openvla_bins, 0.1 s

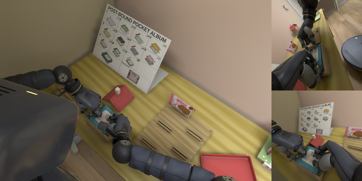R -109 132 905, -60 10 79, 54 -68 50, 8, tips 15 35 124, 23 58 126, 6 59 126, -10 40 66, -21 39 60. L -187 104 952, -2 60 80, -92 -32 21, 3, tips 24 -34 105, 18 -59 108, 7 -45 62, -10 -43 56, -22 -42 51. Base. Camera 896, 2 -60 -80

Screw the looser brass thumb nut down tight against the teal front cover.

128 128 128 128 128 128 24 128 128 128 128 128 128 128 128 128 128 128 128 128 128 128 128 127 127 128 128 128 0 130 134 131 126 121 132 128 128 128 128 128 128 128 128 128 128 128 128
